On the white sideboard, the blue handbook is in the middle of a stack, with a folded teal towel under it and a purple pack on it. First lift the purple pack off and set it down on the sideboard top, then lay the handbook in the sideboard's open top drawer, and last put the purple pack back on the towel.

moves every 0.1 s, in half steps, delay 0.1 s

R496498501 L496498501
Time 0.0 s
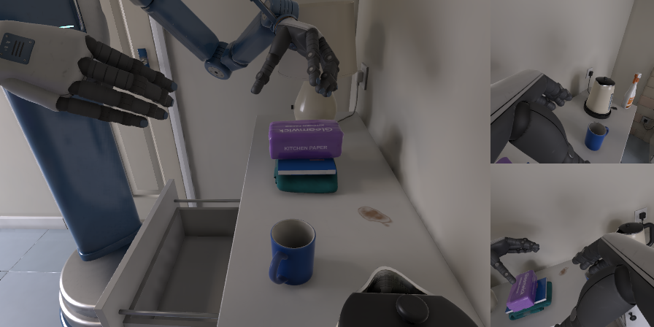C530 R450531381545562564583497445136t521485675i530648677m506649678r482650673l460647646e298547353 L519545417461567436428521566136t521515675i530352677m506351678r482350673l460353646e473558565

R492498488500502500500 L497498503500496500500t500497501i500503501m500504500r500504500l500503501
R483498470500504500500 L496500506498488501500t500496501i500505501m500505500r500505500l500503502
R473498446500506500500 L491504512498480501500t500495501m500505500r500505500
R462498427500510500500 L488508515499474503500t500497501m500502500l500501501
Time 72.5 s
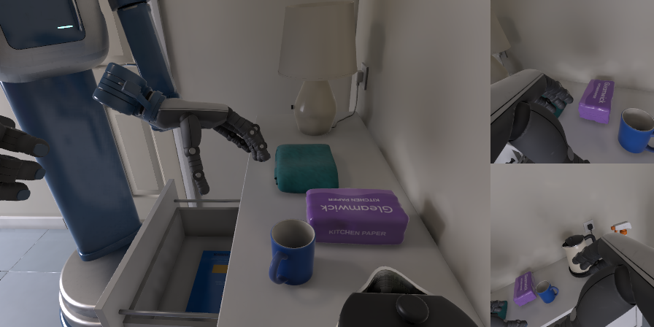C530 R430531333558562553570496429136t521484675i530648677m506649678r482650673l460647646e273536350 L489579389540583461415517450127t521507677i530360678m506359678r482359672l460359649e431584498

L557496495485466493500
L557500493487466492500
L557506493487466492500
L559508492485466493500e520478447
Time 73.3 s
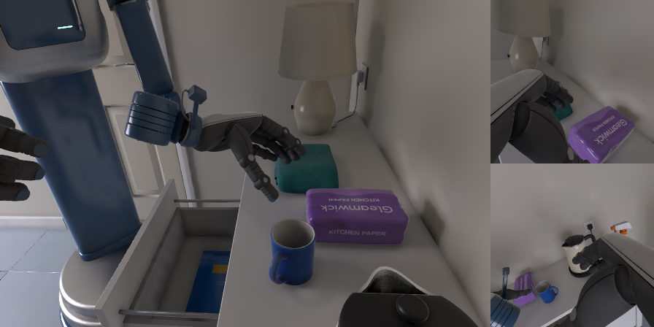C530 R430531332558562553570496428136t521484675i530648677m506649678r482650673l460647646e273536350 L515579385567569472453510412127t521507677i530360678m506359678r482359672l460359649e436576478

L554506492487472494500e533462448
L543506496490478495500e527466455
L531504498493484498500e527472467
L515500501496492499500e521482480
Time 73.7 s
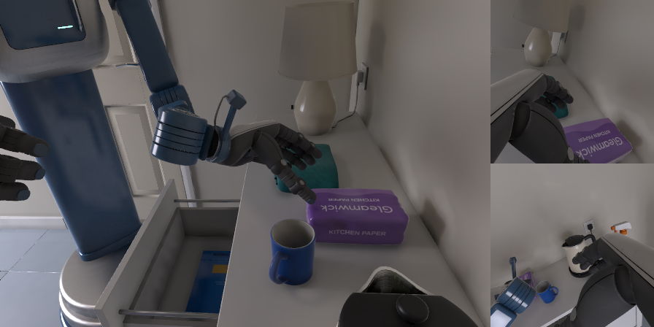C530 R430531332558562553570496428136t521484675i530648677m506649678r482650673l460647646e273536350 L529581383577562483477502403127t521507677i530360678m506359678r482359672l460359649e443569468

hold
hold
hold
L501498502
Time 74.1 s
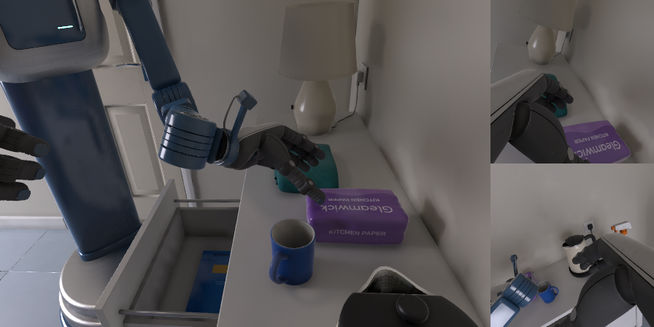C530 R430531333558562553570496429136t521484675i530648677m506649678r482650673l460647646e273536350 L531581383578561485481501402127t521507677i530360678m506359678r482359672l460359649e445567466

hold
L505508502i500501500m500501500r500502500
L515526501t500495501i500503501m500502501l500501501
L525548498t500499500i500501500m500502500l500498499
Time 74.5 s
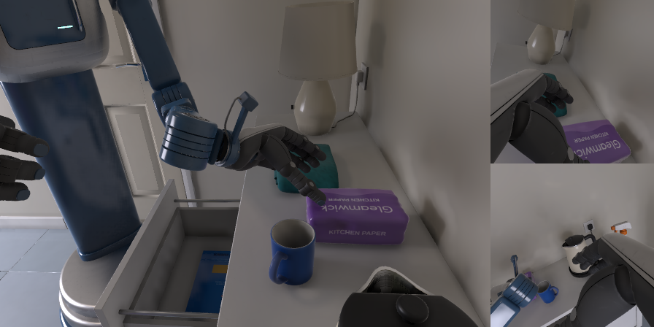C530 R430531332558562553570496429136t521484675i530648677m506649678r482650673l460647646e273536350 L532583383578561485481501402126t521507677i530360678m506360678r482360672l460359649e445567466

L532564495t500498500i500502500l500501500
L533568497t500492501i500504501m500503500
L531562498t500499500i501500500m500501500
L525550498t500503499i500498499m500499500
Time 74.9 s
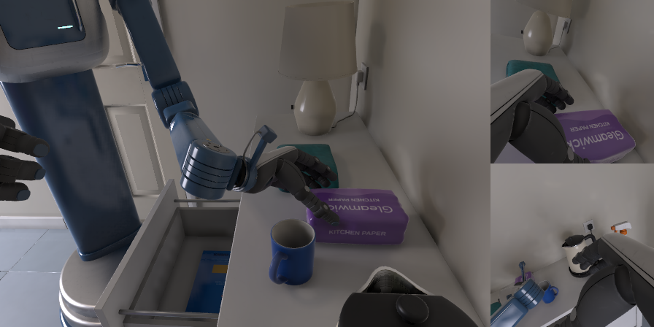C530 R430531332558562553570496429136t521484675i530648677m506649678r482650673l460647646e273536350 L538595382578561486481501402119t522503677i530363679m506362678r482361672l461364651e446566465

L518536498
L510522499i500499500
Ll499495498
Ll499494497
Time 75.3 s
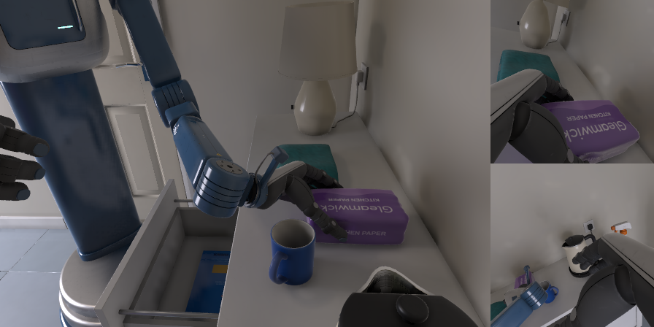C530 R430531333558562553570496429136t521484675i530648677m506649678r482650673l460647646e273535350 L542604381578561485481501402123t521506676i530361678m506361678r482361672l461365652e447565463

Ll499494497
L501498504l500498499
hold
hold
L501498504
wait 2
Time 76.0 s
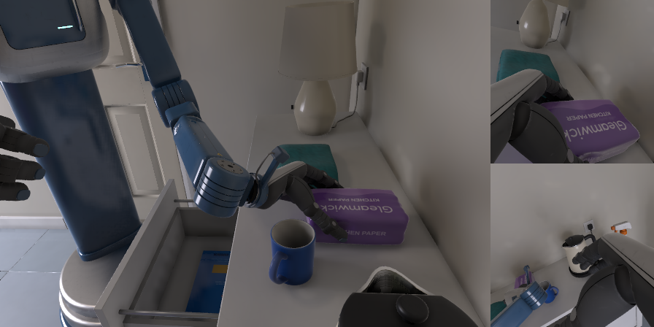C530 R430531332558562553570496429136t521484675i530648677m506649678r482650673l460647646e273536350 L542604381578561485481501402123t521506676i530362678m506361678r482361672l461362650e447565463

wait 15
Lt500495500i500503500m500504500r500504500l500504502
Lt500492500i500506500m500507500r500508500l500507503
Lt500490500i500509500m500510500r500510500l500508503
Lt500490500i500509500m500510500r500510500l500509503
Lt500490500i500510500m500511500r500510500l500504501
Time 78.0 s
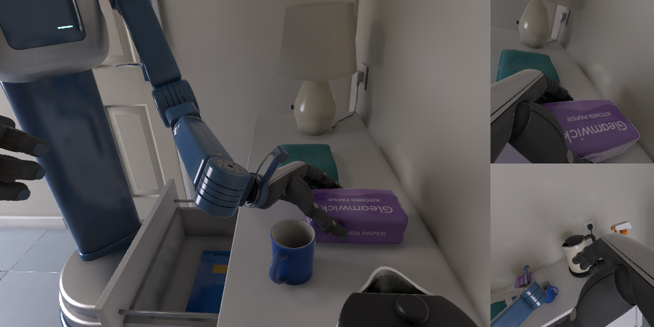C530 R430531333558562553570496429136t521484675i530648677m506649678r482650673l460647646e273536350 L543604381578561485481501402108t522498676i530368678m506369678r482369672l461370654e447565463

Lt500495500i500510500m500505500r500505500l499502500
Lt499499500i500504500m500505500r500505500l499499499
Li500504500m500504500r500503500
Lt499493501i500501500m500501500r500504500l499498498
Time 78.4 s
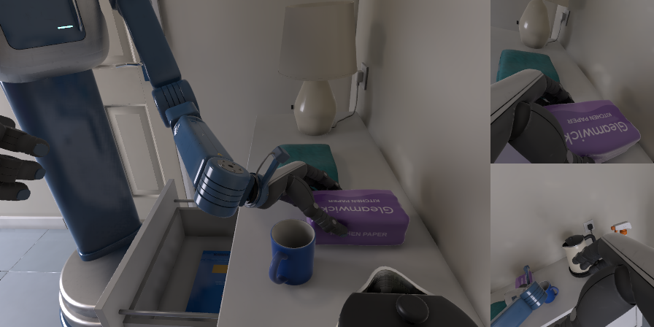C530 R430531333558562553570496429136t521484675i530648677m506649678r482650673l460647646e273536350 L543604381578561485481501402097t522495676i530377678m506376678r482377672l462380657e447565463

Lt500485501i500505500m500502500
Lt500479500i500508500m500504499
Lt500480499i500509500
L499488504t500482499i500510500m500506500r500504500l500502500
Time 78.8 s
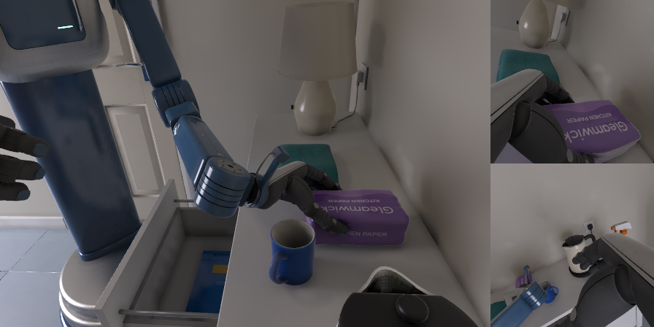C530 R430531332558562553570496429136t521484675i530648677m506649678r482650673l460647646e273536350 L543604381578561485481501402089t522488677i530378678m506378678r482379673l461378655e447565463

L499470504t500484499i500510500m500507500r500506500l500505500e512494498
L499446504t500488500r500507500l500505500
L501424502t500492500i500506500r500507500l500504500
L497412516t500494500r500506500l500503500
